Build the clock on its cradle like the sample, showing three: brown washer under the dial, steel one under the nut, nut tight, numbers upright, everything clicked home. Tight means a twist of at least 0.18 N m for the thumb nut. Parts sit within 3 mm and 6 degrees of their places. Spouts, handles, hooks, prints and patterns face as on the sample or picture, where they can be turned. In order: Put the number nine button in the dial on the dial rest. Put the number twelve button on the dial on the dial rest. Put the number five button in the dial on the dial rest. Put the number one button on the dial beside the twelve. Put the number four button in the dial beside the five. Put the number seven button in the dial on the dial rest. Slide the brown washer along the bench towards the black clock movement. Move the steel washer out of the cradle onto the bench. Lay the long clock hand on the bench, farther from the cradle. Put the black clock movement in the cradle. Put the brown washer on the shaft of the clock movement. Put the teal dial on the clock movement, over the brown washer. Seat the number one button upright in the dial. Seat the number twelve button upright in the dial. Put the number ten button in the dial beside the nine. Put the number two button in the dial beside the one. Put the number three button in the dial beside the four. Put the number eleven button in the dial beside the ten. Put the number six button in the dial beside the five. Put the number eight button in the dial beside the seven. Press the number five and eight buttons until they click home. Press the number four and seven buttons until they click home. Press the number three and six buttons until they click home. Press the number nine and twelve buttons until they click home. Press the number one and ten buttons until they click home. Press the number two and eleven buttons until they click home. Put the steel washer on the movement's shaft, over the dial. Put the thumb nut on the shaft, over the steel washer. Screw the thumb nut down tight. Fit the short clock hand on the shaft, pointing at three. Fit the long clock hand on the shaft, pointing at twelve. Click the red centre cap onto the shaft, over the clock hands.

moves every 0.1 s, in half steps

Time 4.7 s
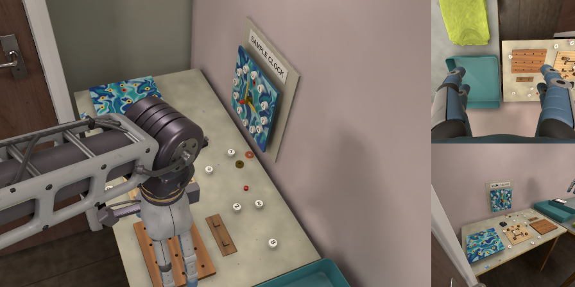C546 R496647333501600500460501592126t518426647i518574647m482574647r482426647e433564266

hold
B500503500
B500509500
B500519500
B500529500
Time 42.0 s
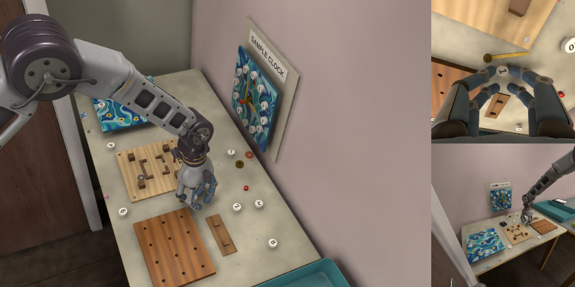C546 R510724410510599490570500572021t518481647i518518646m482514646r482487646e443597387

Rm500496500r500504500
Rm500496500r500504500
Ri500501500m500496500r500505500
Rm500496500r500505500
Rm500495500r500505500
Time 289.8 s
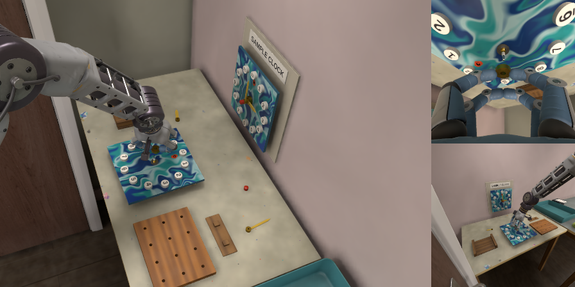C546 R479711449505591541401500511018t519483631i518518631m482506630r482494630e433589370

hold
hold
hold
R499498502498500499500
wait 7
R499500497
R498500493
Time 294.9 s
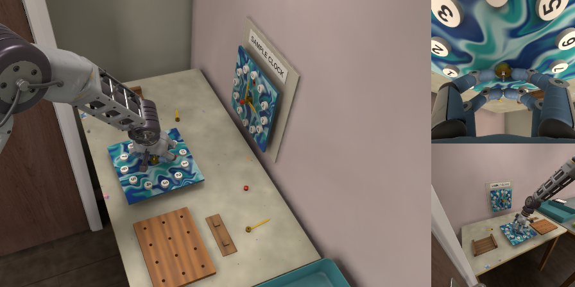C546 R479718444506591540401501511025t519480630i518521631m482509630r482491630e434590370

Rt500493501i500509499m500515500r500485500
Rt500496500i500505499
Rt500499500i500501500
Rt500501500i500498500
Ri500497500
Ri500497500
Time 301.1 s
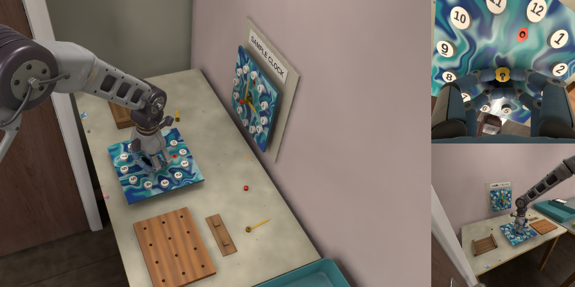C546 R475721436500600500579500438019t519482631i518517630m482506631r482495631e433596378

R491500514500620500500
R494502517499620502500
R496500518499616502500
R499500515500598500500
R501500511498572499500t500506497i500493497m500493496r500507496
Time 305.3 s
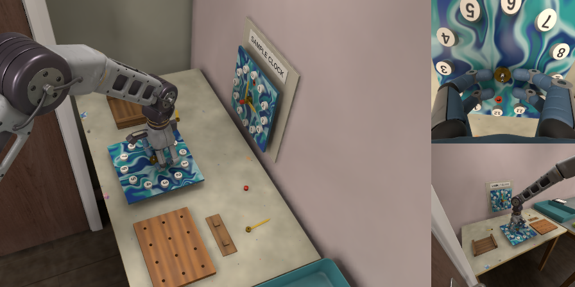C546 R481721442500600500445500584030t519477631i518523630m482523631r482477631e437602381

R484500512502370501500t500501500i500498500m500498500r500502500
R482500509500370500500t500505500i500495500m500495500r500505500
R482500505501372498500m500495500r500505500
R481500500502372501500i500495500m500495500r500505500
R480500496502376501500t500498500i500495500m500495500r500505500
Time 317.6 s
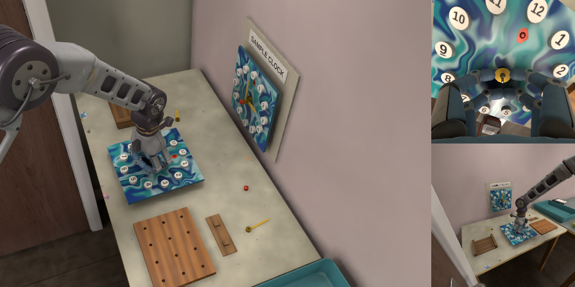C546 R475721436500600500579500439020t519481631i518518631m482506629r482494629e434596378

R487498515500630500500
R491498516498628499500
R496498518498624499500
R499498516500604500500
R500498513500578500500t500505497i500493496m500495497r500505497
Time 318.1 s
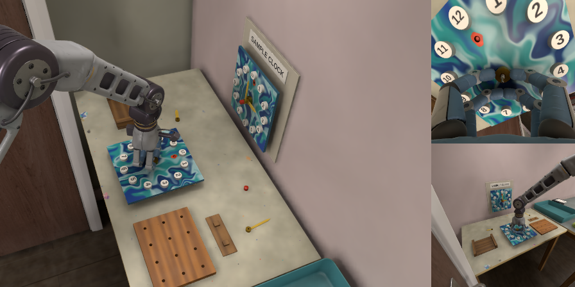C546 R474721440500600500480500402020t519481631i518518631m482506629r482494629e433598380

R500498506500544500500t500502499i500498499m500498499r500502499
Rt500499500i500501500m500501500r500499500
R500498500
Rt500499500m500501500r500499500
Ri500501500m500501500r500499500
Rt500497500i500503500m500503500r500497500
Rt500494499i500507499m500509500r500491500
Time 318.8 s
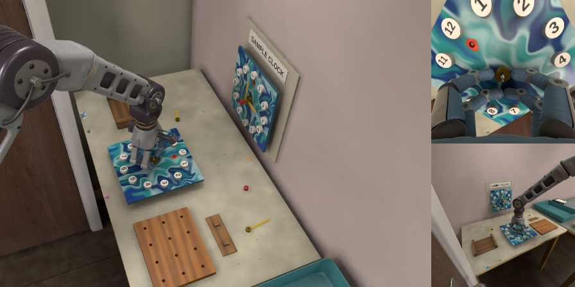C546 R474721441500600500468500405026t519479632i518520631m482508630r482492630e433598381

Ri500507499m500514500r500486500
Rt500498499i500504499
Rt500502500i500501500m500508501r500492501
Ri500498500
Ri500497500
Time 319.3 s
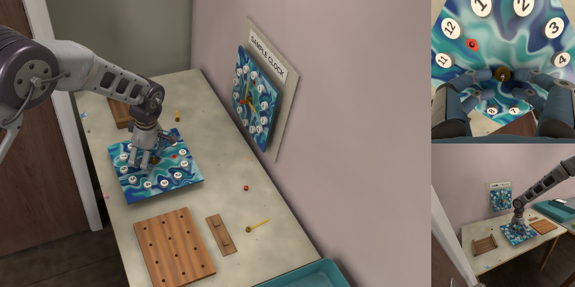C546 R474721441500600500468500405033t519476631i518525631m482522631r482477631e433598381

hold
R500500500500496500500
R499500496500476500500
R499500491500450500500
R501500485500414500500
R503500484502388501500
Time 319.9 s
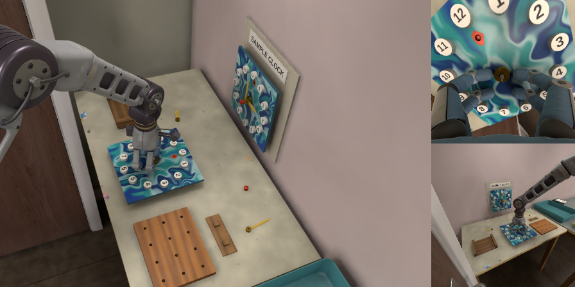C546 R473721439500600500490500401031t519476631i518523630m482522631r482477631e433597380

R506500483502374501500
R509500484502372501500
R513500485501372498500
R516500488501372498500
R518500491500372500500
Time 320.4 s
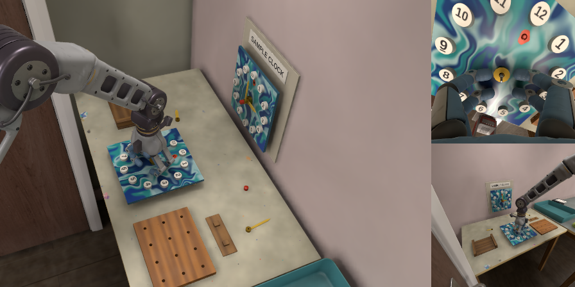C546 R476721435500600500588500453031t519476631i518523630m482523631r482477631e434596378

R520500496500370500500
R520500502502370501500
R519500506502370501500
R518500510500372500500
R515500513501372498500
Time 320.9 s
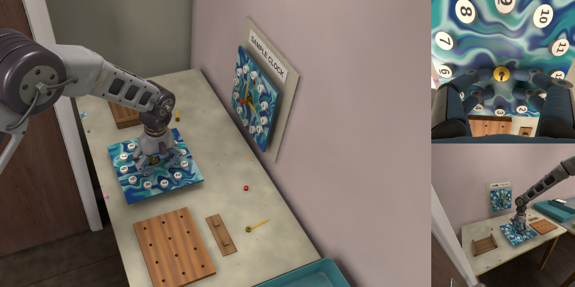C546 R481721436500600500581500558031t519476631i518523630m482523631r482477631e436598378

R510500516500372500500
R507500517500370500500
R504500520500370500500
R500500521502372501500
R494500519502372501500
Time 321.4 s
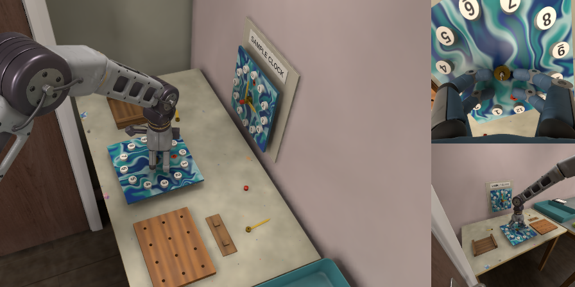C546 R482721440500600500495500600031t519476631i518523630m482523631r482477631e437601381

R491500516502372501500
R487500515501370498500
R484500512501370498500t499502500i500498500m500498500r500502500
R480500508500370500500t499505500i500495500m500495500r500505500
R482500503500372500500r500505500
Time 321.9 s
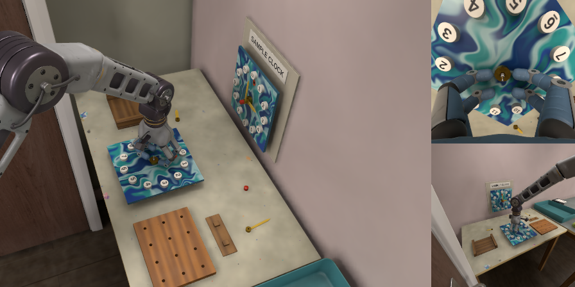C546 R479721444500600500404500529027t518478631i518522630m482521631r482479631e435602382

R481500500502372501500t500504500i500495500m500495500r500505500
R482498496502376501500t500503500i500495500m500495500r500505500
R485500495500396500500t500498499i500501500m500495500r500505500
R490502492500422500500i500501500m500495500r500505500
R495502496500456500500m500495500r500505500
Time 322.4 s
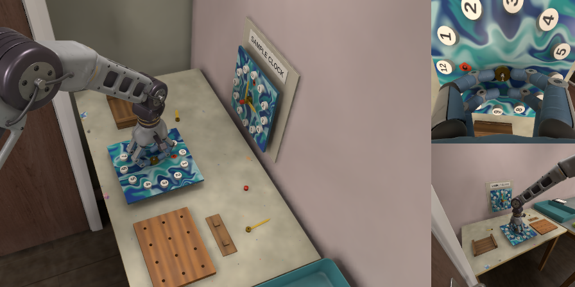C546 R475721443500600500417500444023t518480631i518519631m482514631r482486631e433600382

Rm500495500r500505500
Rm500495500r500505500
Rm500495500r500505500
Rm500495500r500505500
Rt500504499i500496498m500498498r500502498
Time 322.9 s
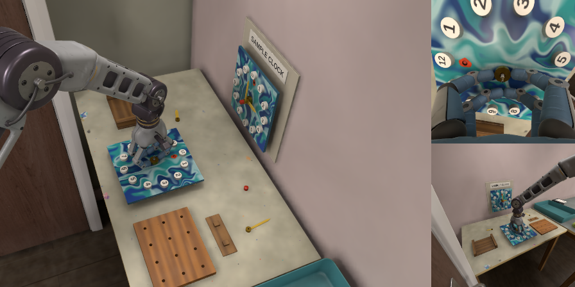C546 R475721443500600500425500434025t518479630i518520631m482507631r482493631e433600382

Rt500506498i500493497m500496496r500504496
Rt500508498i500491496m500494495r500507495
Ri500491496r500506496
R500500500500512500500t500507498i500490496m500493497r500507497
R503500503500534500500
R507500504500562500500
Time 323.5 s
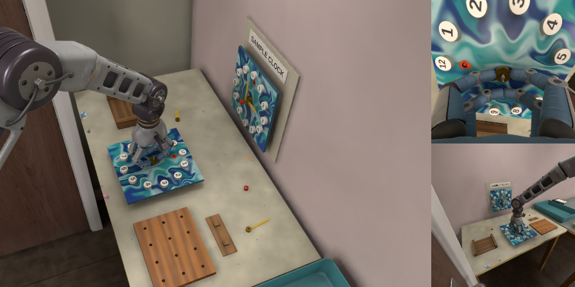C546 R475721443500600500419500442020t518482631i518518630m482506630r482494630e433600382

R513500506500590500500t501506498i500491497m500494497r500506497
R515500505500608500500
R518502502500616500500t500506497
R518502497498616499500i500490495m500493496r500507496
R516502495497616501500
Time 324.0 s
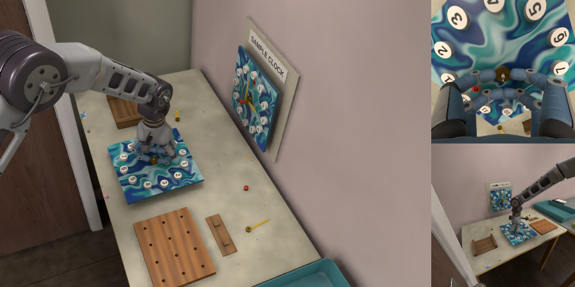C546 R479721444500600500403500526020t518482631i518518631m482506630r482494630e435601382

R515500492499616502500t500506497
R514500488500618500500
R511500487500618500500
R507500483500616500500
R506500483500616500500
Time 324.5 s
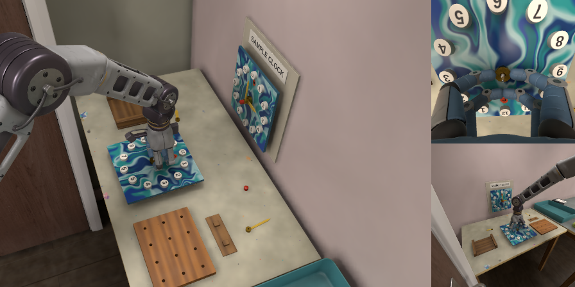C546 R482721441500600500470500595020t518482631i518518631m482506630r482494630e437601381

R502500482498616499500i500492496m500494496r500506496
R499500483498618499500i500491496m500493496r500507496
R495500484500618500500
R492500485500616500500
R490500486500616500500
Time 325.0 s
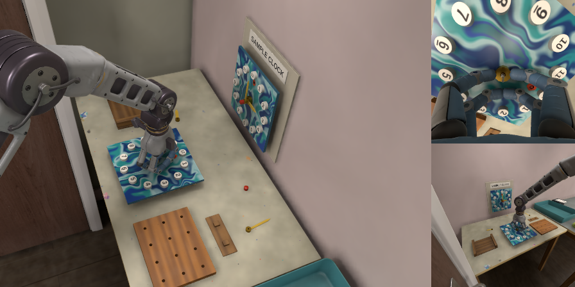C546 R481721436500600500564500577020t518482631i518518631m482506630r482494630e437599379

R487500489499616502500
R483500493500618500500
R485500495500606500500
R488500498500584500500
R492500499499554502500
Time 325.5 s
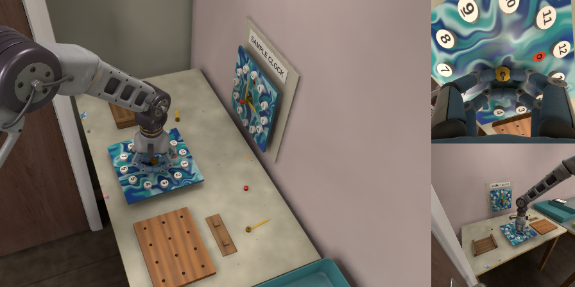C546 R478721435500600500600500502019t518482631i518518631m482506630r482494630e435597378

hold
R500500500500508500500
hold
R500500500500500500500
hold
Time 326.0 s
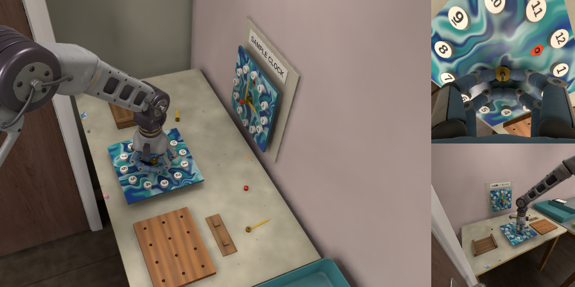C546 R477721435500600500599500485019t518482631i518518630m482506630r482494630e435597378

hold
Rt500509495i500488495m500490494r500510494
R500500500500502500500t500516490i500478488m500481486r500519486
R500500500500516500500t500522484i500469478m500472475r500528475
R497500501500532500500t501523483i500468476m500472475r500528474
R493500502500552500500t501524483i500467476m500471475r500529474
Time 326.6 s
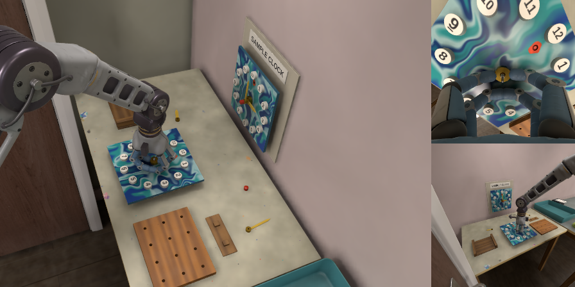C546 R477721435500600500596500472018t516483631i518517631m482505629r482495629e434597378

R491500503500568500500
R490502505500578500500t502524482i500467475
R492502506498578499500
R494502504497566501500
R497502503499550502500
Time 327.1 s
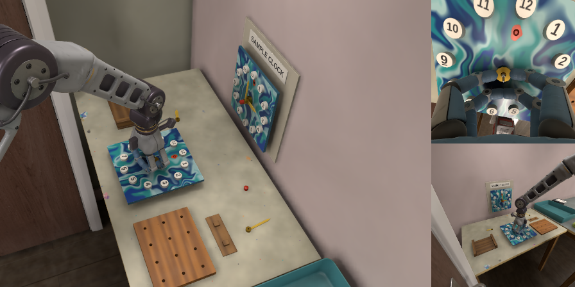C546 R475721437500600500567500426017t517484631i518518631m482505629r482495630e433596379

R498502499500528500500
R501502498500512500500
hold
hold
R498504499499514502500
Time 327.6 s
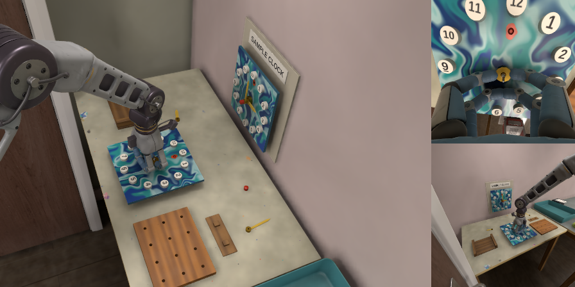C546 R474721437500600500558500418017t517484631i518518631m482505629r482495630e433596379

R496504501499530502500
R495504503499548502500
R494504504500558500500
R494504504500554500500
R495504503499542502500
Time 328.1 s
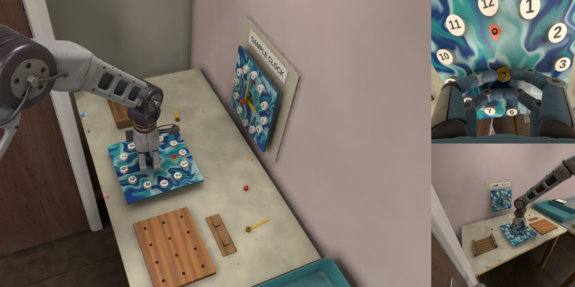C546 R474721439501600500523500403017t517485631i518518631m482505629r482495630e432597380

R497504501499526502500
hold
hold
hold
R500500500500500500500
hold
